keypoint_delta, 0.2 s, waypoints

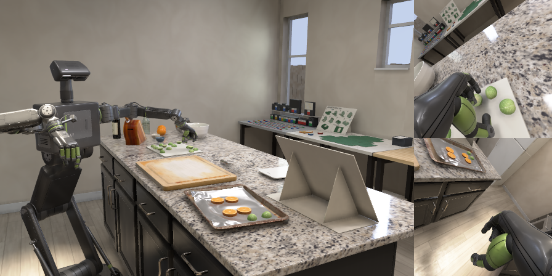R -544 364 1396, -1 100 0, 83 0 -56, 30, tips 15 15 125, 15 78 125, 7 44 74, -9 41 66, -21 39 60. L -115 472 2360, -1 100 -1, -75 -1 -66, 29, tips 16 -16 107, 16 -77 108, 6 -43 74, -10 -40 66, -22 -39 59. Base. Camera 534, 0 18 98, 100 0 0

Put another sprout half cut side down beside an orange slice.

R500500500504500497497500502t500500500i500500500m500500499r500500500l500500499 L496505559505499502495499500t500500500i500500500m500500500r500500500l500500500 B500500500
